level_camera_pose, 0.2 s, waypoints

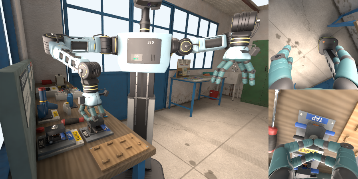R -174 267 528, 0 100 0, 78 0 -62, 0, tips 19 -8 109, 19 9 109, -19 5 107, -19 -6 107. L 401 74 536, 0 100 0, -100 0 5, 112, tips 19 66 131, 19 -66 131, -19 -66 131, -19 66 131. Base. Camera 327, 1 22 98, 100 -3 0
R456567382500600500578500438000t500500500i500500500m500500500r500500500 L600519384500600500400500505112t500500500i500500500m500500500r500500500 B500500500

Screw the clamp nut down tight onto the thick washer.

R455567387500600500473500404001t500507495i500491493m500494495r500507495
